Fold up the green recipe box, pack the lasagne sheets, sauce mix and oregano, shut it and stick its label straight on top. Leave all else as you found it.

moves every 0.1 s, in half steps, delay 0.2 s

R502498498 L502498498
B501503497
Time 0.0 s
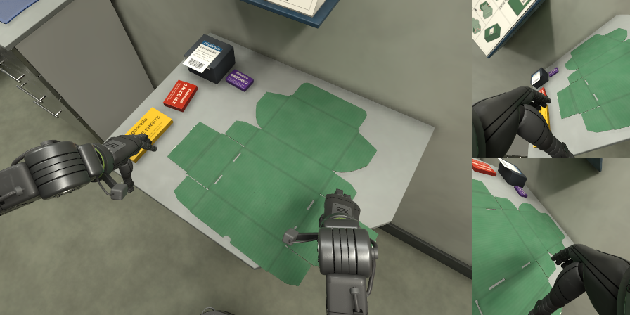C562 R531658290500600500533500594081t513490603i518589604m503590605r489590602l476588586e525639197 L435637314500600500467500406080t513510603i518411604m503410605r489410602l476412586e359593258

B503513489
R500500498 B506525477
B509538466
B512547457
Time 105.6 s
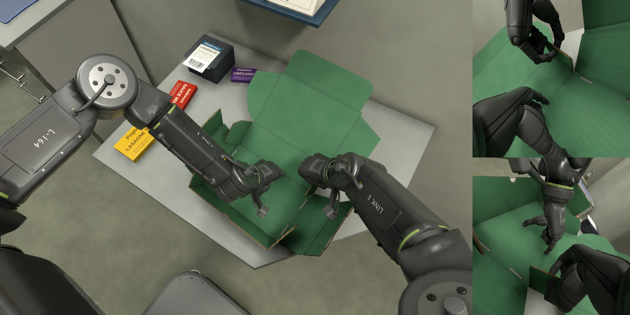C562 R527671315520598503430513570000t510529592i516540591m506538550r491536547l482535543e539578242 L503685320500600500427500432063t511513602i512411604m505463563r492466555l482467550e433594330

R461534463514506517500t510524481i504484485
R466540465516500519500 Lt506493502
R474542475514498515500 Lt508493502i506513504
R482544485t508524482i504484484 Lt510493502i508513504
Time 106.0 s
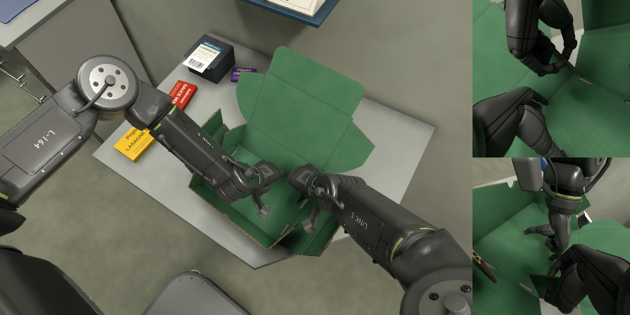C562 R521674310516598507436505577000t509528592i517539591m506538550r491536547l482535543e542578238 L504685320501600500428500431063t508513601i509412603m505463563r492466555l482467550e433594330

R489544494 Lt512493502
R491544498 Lt513494502i509513504
R494542501497498505500 Lt515494502i510513504
R496540501 Lt516495502
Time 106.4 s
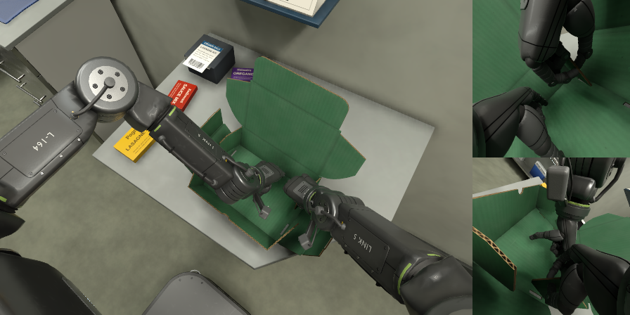C562 R519676307513598513436499577000t507527592i517538590m506538549r491536547l482535543e543581236 L504685319501600498429499430062t506512601i509411603m505463563r492466555l482467550e433595330

Lt517495502i511514504
Li512514504
hold
Lt518495502i513514504
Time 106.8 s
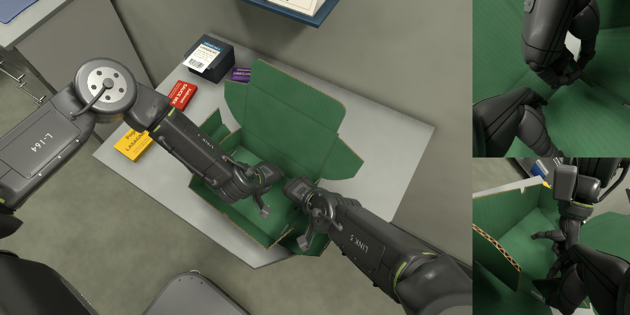C562 R519676307515598513436500577000t507527591i517538590m506538549r491536546l482535543e543580237 L504685319501600498429499429062t505511601i509411603m505463563r492466555l482467550e433595330

hold
Li514515504
Lt513495501
Lt512495501i514515504
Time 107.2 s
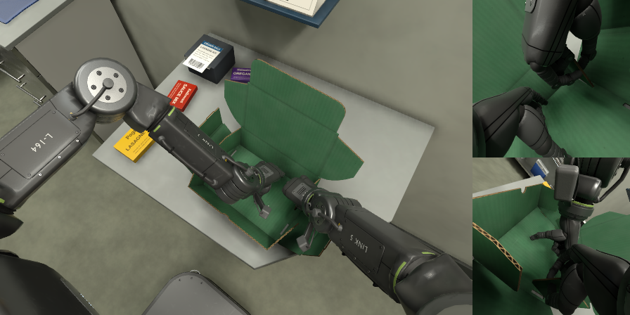C562 R519676307515598513436500577000t507527592i517538590m506538548r491536546l482535543e543580237 L504685319501600497430499429063t511512602i510410603m505463563r492466555l482467550e433595330

Li515515504
hold
Li516516505
hold
Lt511496501
Li517516504
Lt511495501
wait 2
Lt510495501
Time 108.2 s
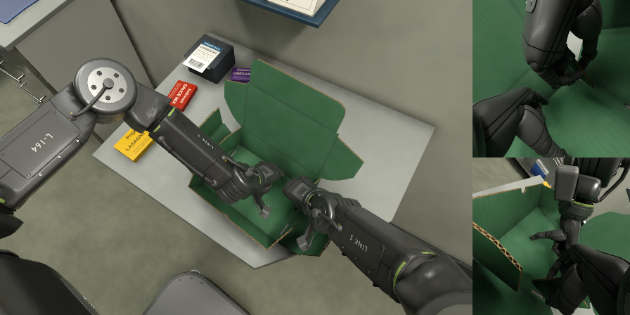C562 R519676307515598513436500577000t507527592i517538590m506538548r491536546l482535543e543580237 L504685319501600497430499429063t511512602i510410603m505463563r492466555l482467550e433595330

hold
hold
hold
Lt510495502
hold
hold
Lt509495501
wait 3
Lt508495501
hold
Lt507495501
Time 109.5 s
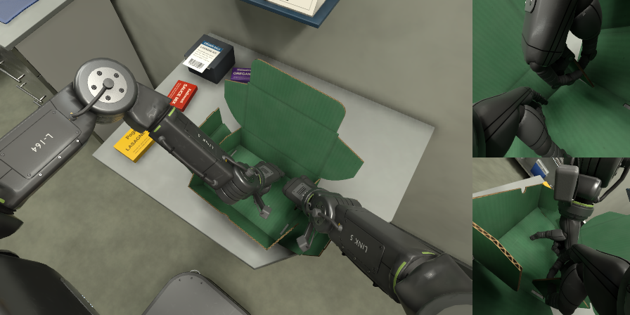C562 R519676307515598513436500577000t507527592i517538590m506538548r491536546l482535543e543580237 L504685319501600497430498428063t510512602i510410603m505463563r492466555l482467550e433595330

hold
hold
hold
hold
hold
Lt507494502
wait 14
Lt507495501
hold
hold
hold
Lt506494501
hold
hold
hold
Lt506494502
hold
hold
hold
Lt506493502
hold
hold
hold
hold
hold
hold
hold
hold
Lt507494502
hold
hold
Lt507494501
Lt507495501
hold
Lt506494501
hold
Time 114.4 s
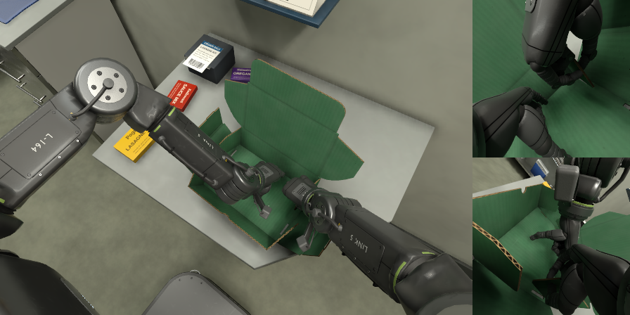C562 R519676307515598513436500577000t507527592i517538590m506538548r491536546l482535543e543580237 L504685319500600497430498428063t510512602i510409603m505463563r492466555l482467550e433595330

hold
hold
Lt506494502
hold
hold
hold
Lt506493502
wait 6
Lt506494502
hold
Lt506494501
R495538503 Lt506494501
R492536500
R489536496 Lt506495501
R487534495
R486532493
hold
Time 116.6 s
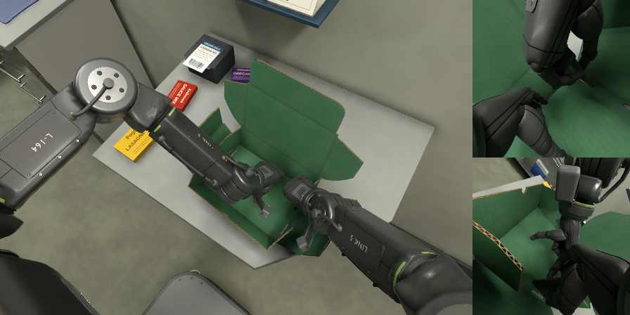C562 R518677306515598513436499577000t507527592i517538590m506538548r491536546l482535542e543580237 L504685319500600497430498428063t510512602i510409603m505463563r492466555l482467550e433595330

hold
R489530496 Lt507494502
hold
Lt506493502
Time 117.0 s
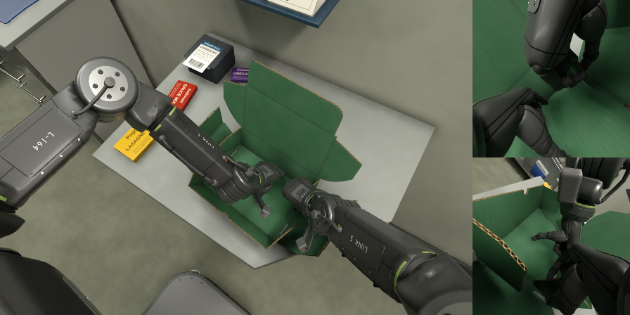C562 R518677306514598513435499576000t506527592i517538590m506538549r491536546l482535542e543580237 L504685319501600498430499428063t510512601i511410603m505463563r492466555l482467550e433595330

hold
hold
hold
hold
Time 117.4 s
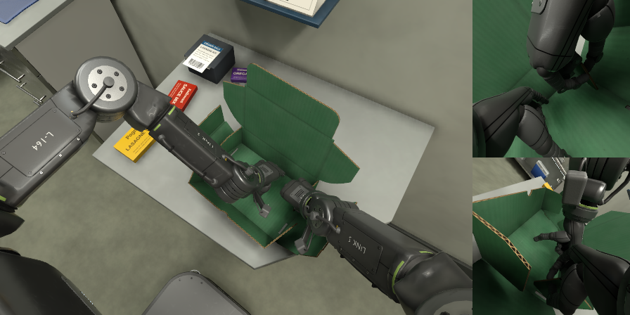C562 R517677306514598513435499576000t506527592i517538590m506538549r491536545l482535542e543580237 L503685320500600498430499429063t510512602i512409603m505463563r492466555l482467550e433595330

hold
Lt506493502
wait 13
Lt506494501
hold
hold
hold
hold
hold
R494528499 L492512500e487514507
R491530498 L487494497e476510513
R491534498 L481454490e469480519
R491536496 L474410483e463442520
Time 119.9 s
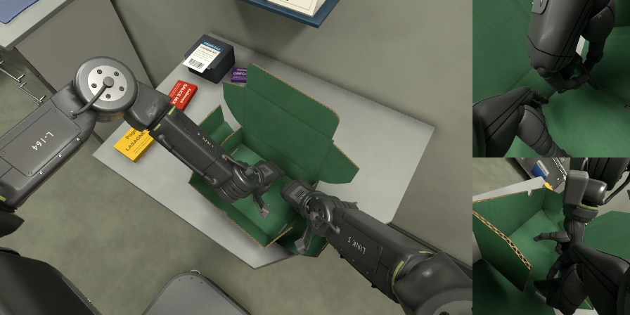C562 R517678306514598513435499576000t506527592i517538590m506538549r491536545l482535542e542579237 L503685320500600497430498428063t511511602i513408603m505463563r492466555l482467550e432596331

L464380485t500501501i503507501e454412522
L452372494503506497500t497504501i491490499e436402524
L430388517503506495500i488487497e410414528
L411406540502504491500i489490497e378432533
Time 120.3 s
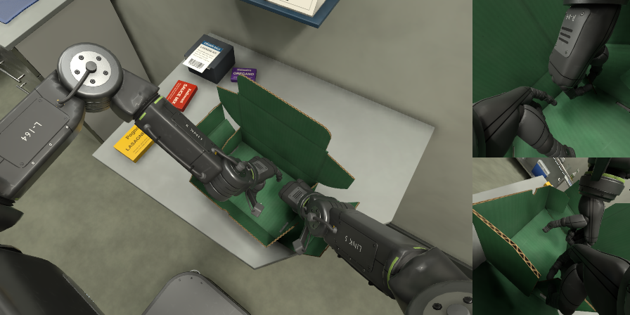C562 R517679306515598513435500576000t506527592i517538590m506538550r492536544l482535542e542580238 L498671318500600500428500431051t515508603i526424607m505463563r492466555l482467550e425585334

L394424558500504490500i494496498
L387432564499504488500i497496498e324482526
L385438566499504488500e308508513
L384444566501504487500e299524497
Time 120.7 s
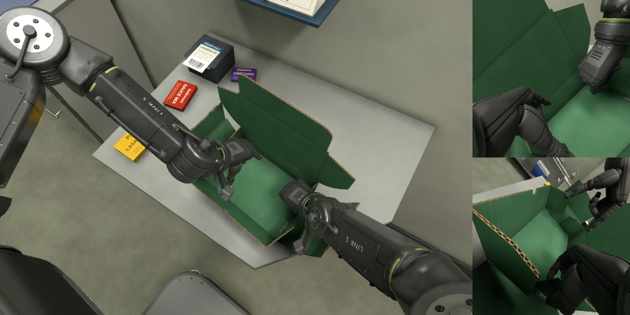C562 R517679306514598513435499576000t506527592i517538590m506538550r492536544l482535542e542580238 L484655324505600501426504433058t513510603i514415605m505463563r492466555l482467550e402575340

L382458569501504487500e296540477
L378476568501504487500e306550456
L380502561504504483500e316568438
L386522552509504476500e331570422
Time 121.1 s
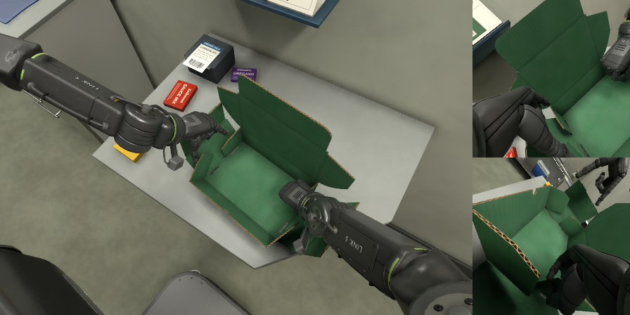C562 R517679306515598513435500576000t506527592i517538590m506538550r492536544l482535542e542580238 L464646335513599501425510434059t513510603i513415605m505463563r492466555l482467550e369581337

Re512534487 L405550533515504466500e364572419
L423572511518504461500
L446590489518504461500
L463598473519504463500
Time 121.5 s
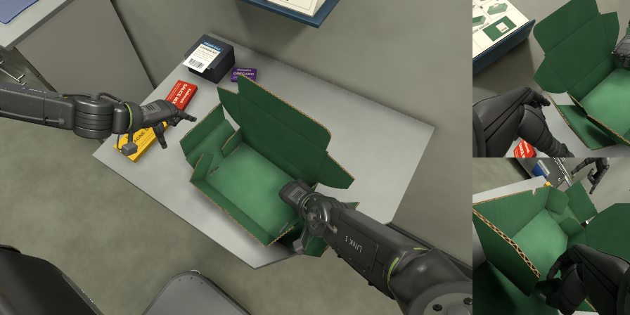C562 R517679306515598513435500576000t506527592i517538590m506538550r492536544l482535542e542581238 L447650344528596506427526437059t513510603i513415605m505463563r492466555l482467550e344593325

L481576471514504470500
L493544479
L502516489
L503504497502502498500
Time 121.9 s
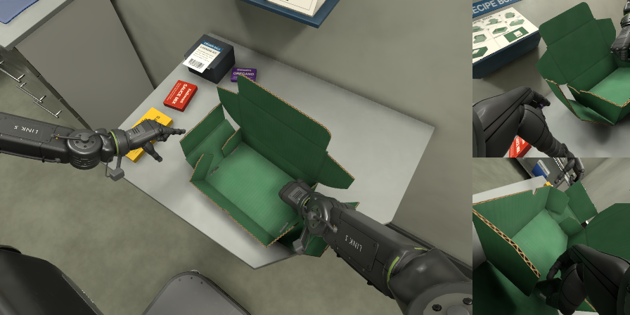C562 R517679306515598513435500576000t506527592i517538590m506538550r492536544l482535542e542580238 L441664341547587514433545442059t513510603i513415605m505463563r492466555l482467550e341598322

hold
hold
hold
hold
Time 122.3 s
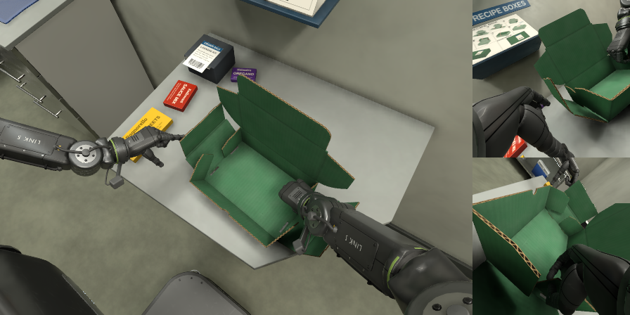C562 R517679306515598513435500576000t506527592i517538590m506538550r492536544l482535542e542580238 L440666340549586514433547443059t513510603i513415605m505463563r492466555l482467550e341598322

Lm500500502
Li502496499m499498514r500501508l501501502
Li504496499m498482534r499494529l501501517
Li504497499m498463538r496467545l498485536
Lm499454528r498447537l494455536
Lm500463510r499455519l492447519
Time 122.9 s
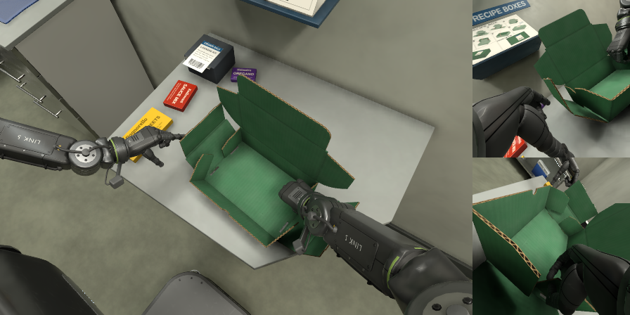C562 R517679306515598513435500576000t506527592i517538590m506538550r492536544l482535542e542580238 L441665340549586515433547443063t513510603i516412605m504456587r491467574l483470560e341598322

Li501497499m500480501r501471502l496464502
Lm500491499r501487499l500483494
Ll501493496
hold
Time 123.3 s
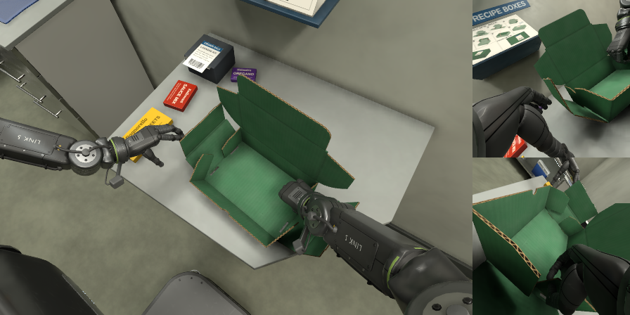C562 R517679306515598513435500576000t506527592i517538590m506538550r492536544l482535542e542580238 L441665340549586515433547443080t513510603i517414605m503413606r490414603l476419589e341598322

Ll500499500
Le494506493
Ll500500501
Ll500499499e491514488
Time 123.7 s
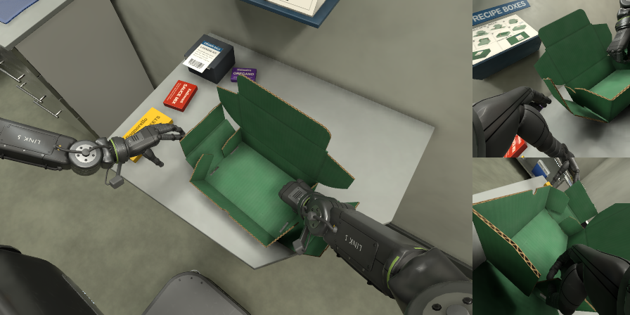C562 R517679306515598513435500576000t506527592i517538590m506538550r492536544l482535542e542580238 L441665340549586515433547443080t513510603i518412605m503410605r490410603l477413586e341599322

hold
Le491516488
hold
Le491516488
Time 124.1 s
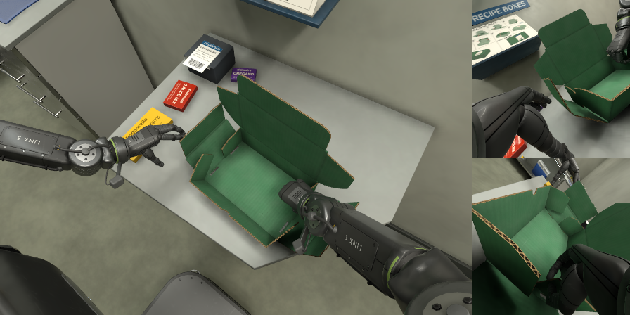C562 R517679306515598513435500576000t506527592i517538590m506538550r492536544l482535542e542580238 L441665340549586514433547443080t513510603i518412605m503410605r490410603l477415587e340601320

hold
Le491516488
Le491516488
Le491520486
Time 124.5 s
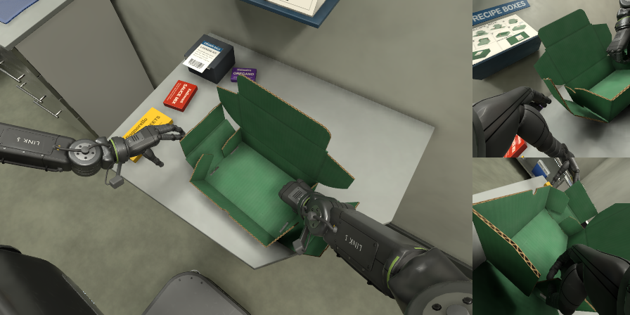C562 R517679306515598513435500576000t506527592i517538590m506538550r492536544l482535542e542580238 L441665340549586514433547443080t513510603i518412605m503410605r490410603l477415587e339603318

Le490522484
L504500499e490526482
Le490524482
Le489530478
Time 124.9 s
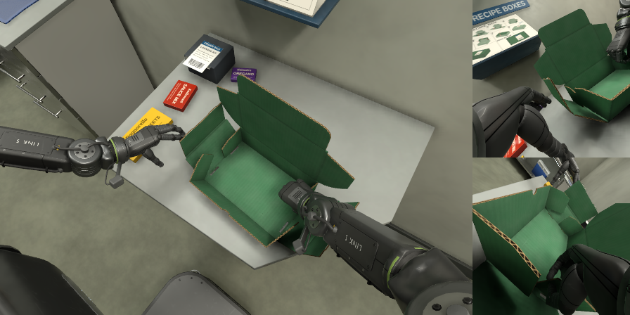C562 R517679306515598513435500576000t506527592i517538590m506538550r492536544l482535542e542580238 L441665340549586514433547443080t513510603i518412605m503410605r490410603l477415587e337606316

Le488536472
Le486542466
hold
L502500502e494520483
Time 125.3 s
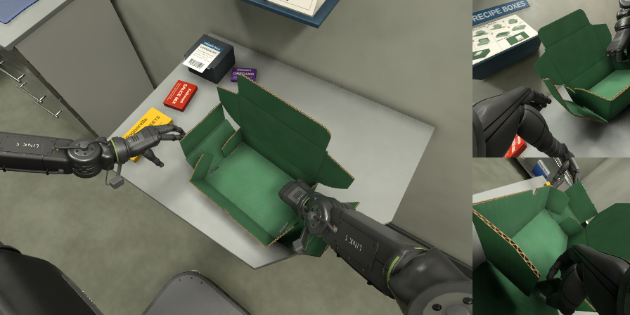C562 R517679306515598513435500576000t506527592i517538590m506538550r492536544l482535542e542580238 L441665340549586514433547443080t513510603i518412605m503410605r490410603l477415587e335612312

Le498510492
hold
hold
hold
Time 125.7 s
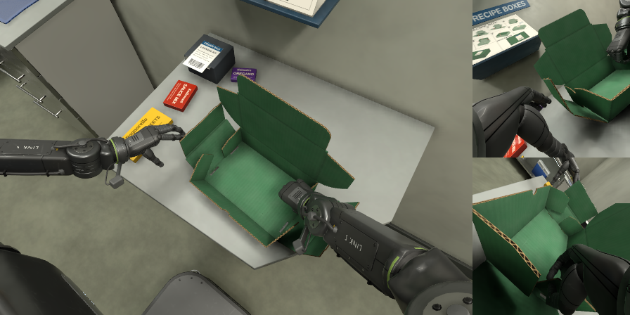C562 R517679306515598513435500576000t506527592i517538590m506538550r492536544l482535542e542580238 L441665340549586514433547443080t513510603i518412605m503410605r490410603l477415587e334614310

R495524495 L512514497t500499501i500501500m500502500r500502499l499498499
R495526495 L523526493500498500500
R495530495 L533526483502490500500
L539516471506480501500i500497499
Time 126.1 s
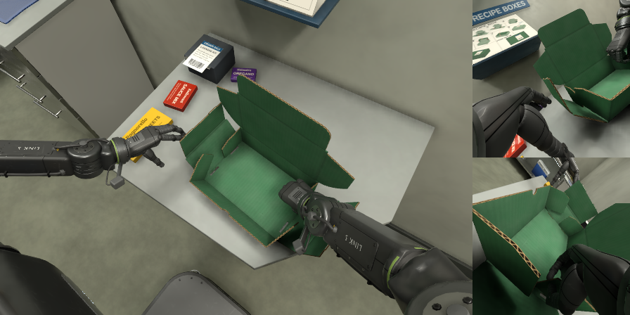C562 R517679306515598513435500576000t506527592i517538590m506538550r492536544l482535542e542580238 L442667339549586515433548443080t513510603i517415606m503412605r490412602l477414587e335617309

R497532495 L539502463508468500500
L539494461511460502500
L539492463513456501500
L541492464513456501500i501497499
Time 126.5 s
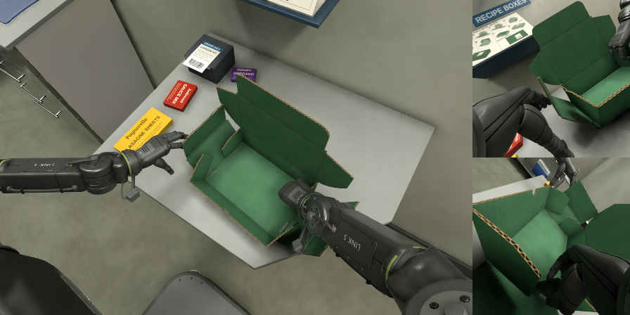C562 R517679306515598513435500576000t506527592i517538590m506538550r492536544l482535542e542580238 L447669335546585526443550435080t513509603i517414605m503412605r490412602l476414587e340632303

L543494464513456501500
L544494466513458501500e592604427
L547496469509468502500
L548496477503484505500e575558459
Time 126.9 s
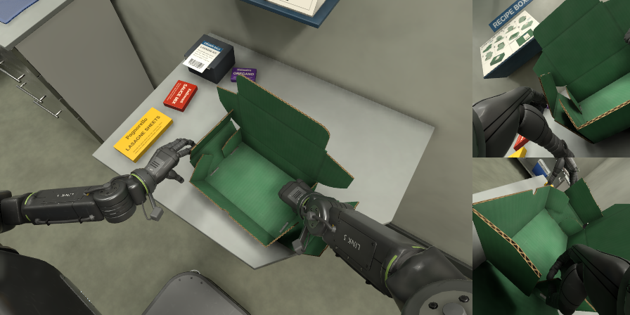C562 R517679306515598513435500576000t506527592i517538590m506538550r492536544l482535542e542580238 L453667329537583542460555426080t513509603i517413605m503412605r490412602l476414587e353651291

L546494494496506509500e550530487
L543494509492524512500i502499500
L541494520491538514500
L542494522493542514500
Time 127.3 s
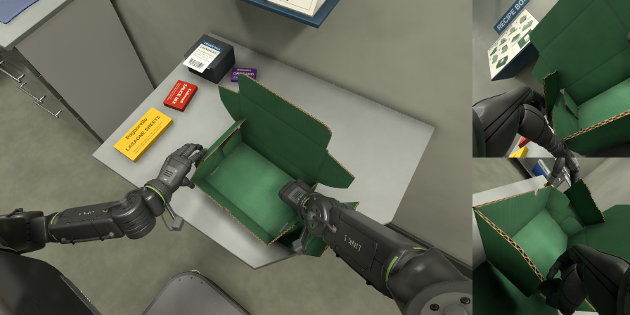C562 R517679306515598513435500576000t506527592i517538590m506538550r492536544l482535542e542580238 L460666327532584543460554425080t512510603i517412605m503412605r490412602l476414587e362658287

L542498524497542515500t500499501
L542500522499536515500i503500500
L532504515500526510500t501498501i503501501
hold
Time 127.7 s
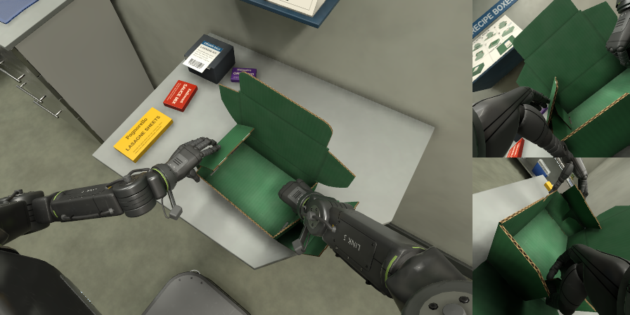C562 R517679306515598513435500576000t506527592i517538590m506538550r492536544l482535542e542580238 L466665330534588534440548436080t512510603i517411604m503412605r490412602l476414587e363653299

L511504504t501495502i501502501m500501500r500505500l500503501
Lt501491503i501504501m500502500
hold
Lt501491502i501504501m500502500r500503500l500501500
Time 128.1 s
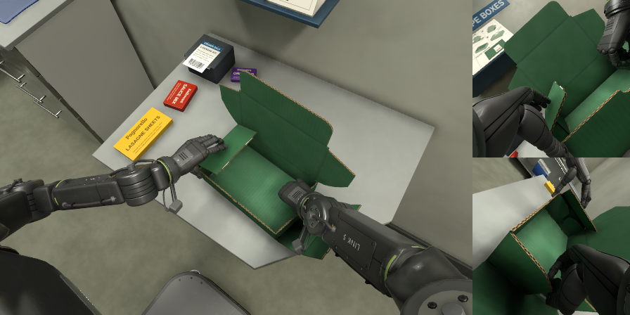C562 R517679306515598513435500576000t506526592i517538590m506538550r492536544l482535542e542580238 L467665331534588532436547440080t512511603i517413605m503413605r490415602l477418589e363652302

Lt501491502i501504501m500503500r500503500
L508504500498504502500t501493502
L508506500497514505500t501495501r499503501l499499500
L510506498496524509500t501496501i501503501
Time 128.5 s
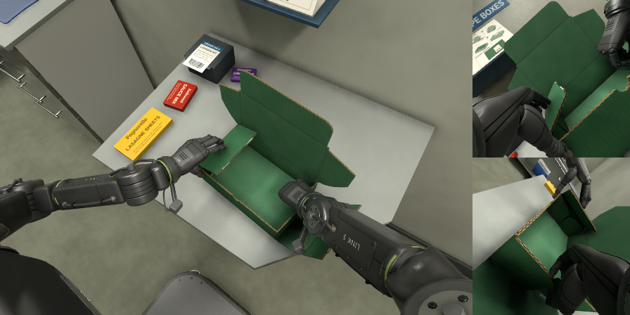C562 R517679306515598513435500576000t506527592i517538590m506538550r492536544l482535542e542580238 L468665331535588532435547440080t512507604i516414605m503416605r490419602l478421590e364652302

R497530495 L512508497494530511500t501497501
L514508497492532512500i502502501
L514508497492532510500t500498501
L513508495492532512500m501500500
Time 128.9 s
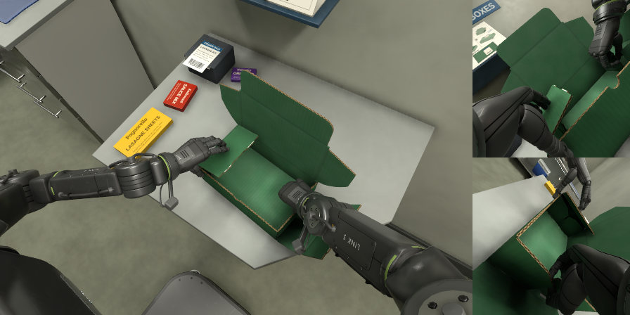C562 R517679306515598513435501576000t506526592i517537590m506538550r492536544l482535543e542580238 L468666330534591525425542449080t513508604i515414605m503416605r489421603l476420590e362647308

L511510495491528514500
L512514497490524519500
L514518497487520525500
L514522497488518529500t500498500i501501500
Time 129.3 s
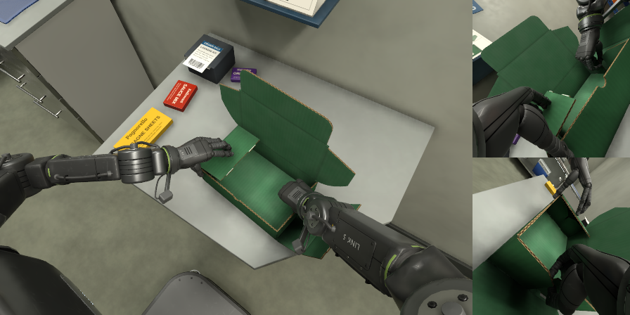C562 R517679306516598512435501576000t506526592i517537590m506538550r492536544l482535543e542580239 L470667329531594515415535460080t513508604i517414605m503415605r489421603l476420590e362641315

L512524497488516531500
L509528496486512532500
L507532496486508532500
L503536495486502532500
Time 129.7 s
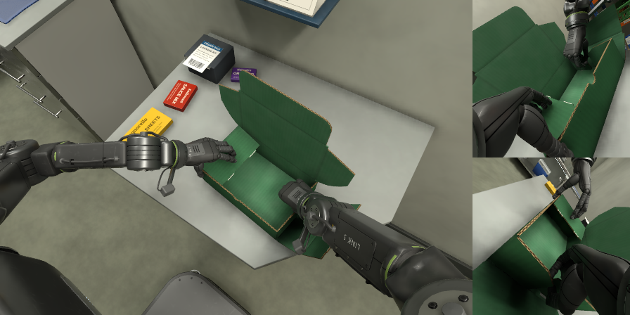C562 R517679306516598513435501576000t506526592i517537590m506538550r492536544l482535543e542580239 L470669328517598507407519467079t513508604i517416605m504416605r489417602l476420590e367638320

L499538496488496529500
L497538497488490529500
L497534503490484527500r500504500
L499528504491482524500
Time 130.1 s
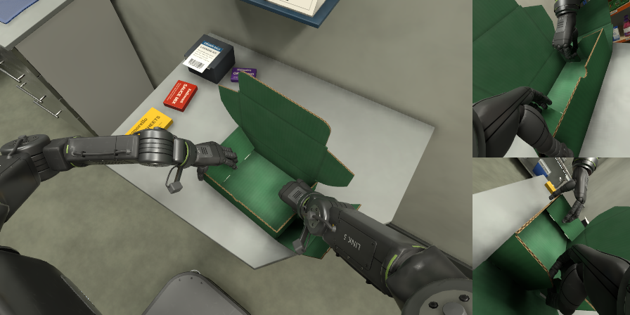C562 R517679306516598512435501576000t506526592i517537590m506538550r492536544l482535543e542580239 L470674327501600501406501466079t513507604i517415605m504416605r489418602l477418589e373638322

hold
L501512504
hold
hold
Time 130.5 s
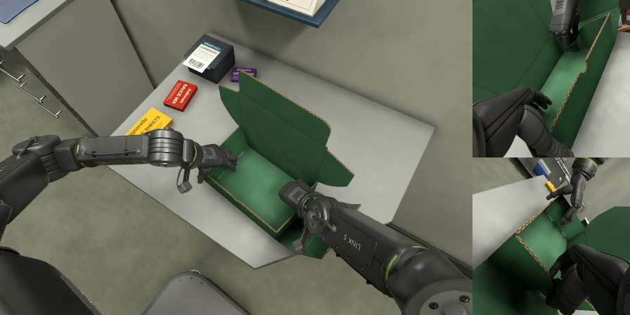C562 R517679306516598512435501576000t506526592i517537590m506538550r492536544l482535543e542580239 L469677327492600497409491460080t513508604i517415605m504416605r489421602l479417588e377639323

L498512511495498505500t500499501r500499500l498502501e502490510
R495530497 L495512515494502510500t500500501i500498499m500498500r500496501l498499500e504480518
L492514520494510510500t500501500i500496499m500495500r500495500l498497499e497470523
R495528497 L486514519495520507500t499501500i500496499r500492500l497496498e488470519
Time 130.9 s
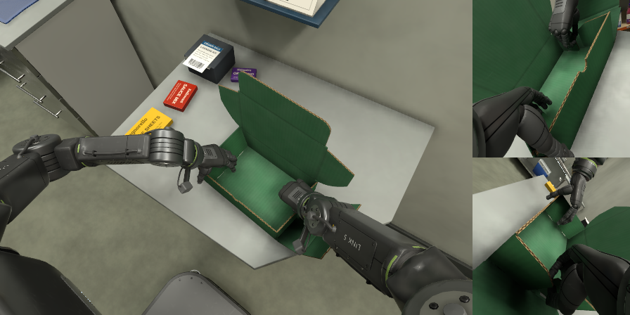C562 R517679306516598513435501576000t506526592i517537590m506538550r492536544l482535543e542580239 L469677327490599496409489461080t513510604i517415605m504416605r490419602l480417588e378638324

L484512520497528503500r500494500l496497499
L480510521496532501500t499501500r500495500l496497499
L482510520496532499500l495499499
L482510522498532498500
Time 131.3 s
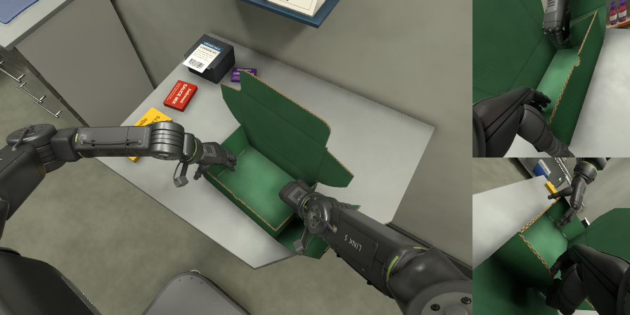C562 R517679305515598512435501576000t506526592i517537590m506538550r492536544l482535543e542580239 L467678329487599498404487475080t513511603i518411604m504411605r490410602l479411585e376633327

L486504521498532498500r499500500l494501501
L489498523496534499500l494501501
L489498523496536501500l494502502
L489498525496538501500
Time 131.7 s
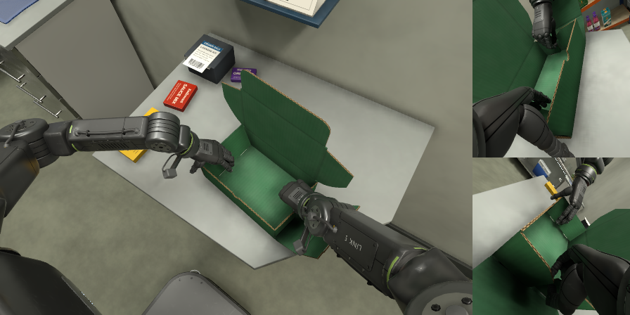C562 R517679305515598513435501576000t506526592i517537590m506538550r492536544l482535543e542580239 L465677331487599501401487496080t513511603i518411604m504411605r490409602l477410584e374630328

L489502525498538500500l496503502
L489502525498538498500t500493501i500506501m500503500l499503502
L491504524499538496500t500491501i500509501m500505500l501502501
L493506524499538494500t500491501m500505500
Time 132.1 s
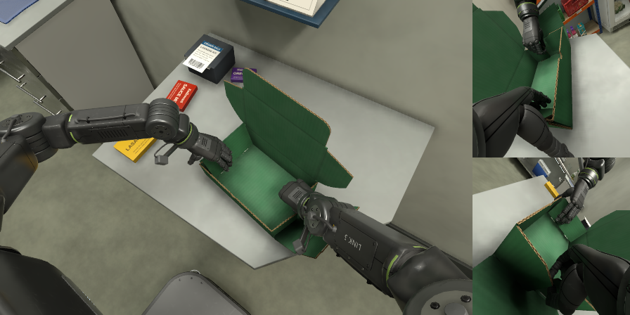C562 R517679306515598512435500576000t506526592i517537590m506538550r492536544l482535543e542580239 L463677334487599503403487519080t513509603i517413605m504411605r489408602l475410585e374628330

L497508523497538495500t500494500i500506500m500505500
L499508523497538495500t500494500i500505500m499500500
L500510520495540495500t500494500i500501500
L502510518495540495500t500494500l499500500
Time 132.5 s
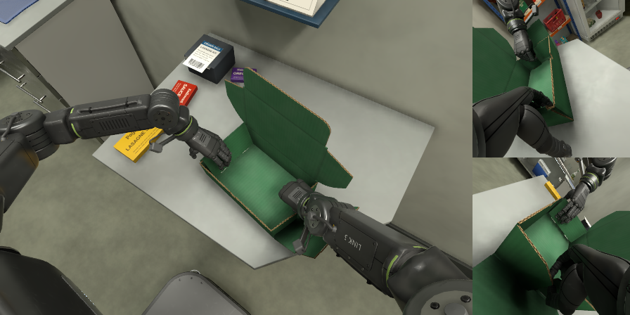C562 R517679306515598512435500576000t506526592i517537590m506538550r492536544l482535543e542580239 L463677337492600504410491542069t513499604i517421605m504415605r489409602l477412586e375627331

L505510515495540495500t500493500
L505508513495538495500t500493500
L508508507495528495500t500491500
L507508503495514495500t500491500
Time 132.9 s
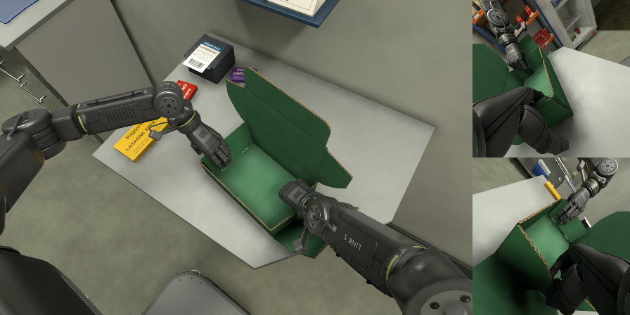C562 R517679306515598512435500576000t506526592i517537590m506538550r492536544l482535543e542580238 L463678340496600503422495562063t513491604i517418605m503414605r489410602l477413586e379628331

L506508499495504495500t500491500
L505506497495500495500t500492500
L505504497495500495500t500494500
L507504496495500495500t500495500
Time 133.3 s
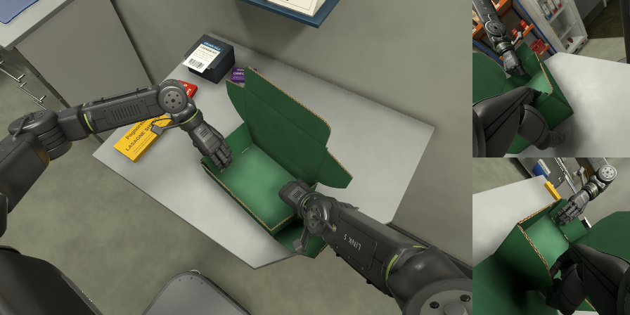C562 R517679306515598512435500576000t506526592i517537590m506538550r492536544l482535543e542580238 L464679340500600500425500567052t513481604i517419605m503414605r489410602l477413586e381629331

L507504496495500495500t500496500
L507504496495500495500t500497500
L507504496495500495500t499497500
L507504496497500495500
